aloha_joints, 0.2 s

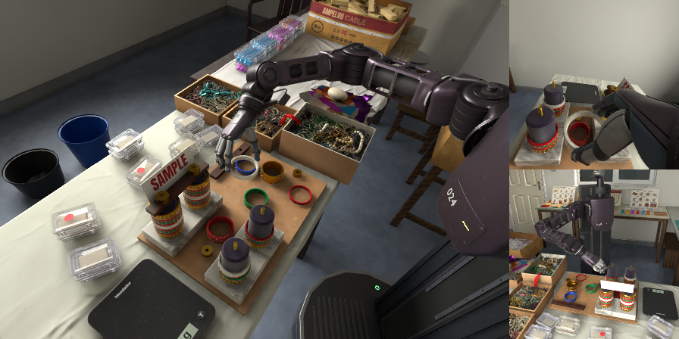R joints 73 56 -74 90 113 -55 -6, 520 -151 201, -25 41 -88, 79 60 6, 65, tips 15 3 105, 18 84 106, 4 78 105, -11 85 102, -24 84 88. Torso joints 638. Base. Camera 497 326 693, -1 -68 -73, -99 -7 8
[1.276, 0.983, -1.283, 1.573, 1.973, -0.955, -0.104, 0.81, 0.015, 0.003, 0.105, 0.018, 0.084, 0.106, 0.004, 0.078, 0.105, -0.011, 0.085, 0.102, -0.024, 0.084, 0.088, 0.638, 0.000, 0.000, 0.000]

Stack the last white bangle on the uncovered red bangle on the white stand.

[1.321, 0.980, -1.378, 1.769, 1.856, -0.828, 0.116, 0.63, 0.015, 0.012, 0.105, 0.018, 0.085, 0.105, 0.004, 0.070, 0.105, -0.011, 0.085, 0.102, -0.024, 0.085, 0.088, 0.639, 0.000, 0.000, 0.000]
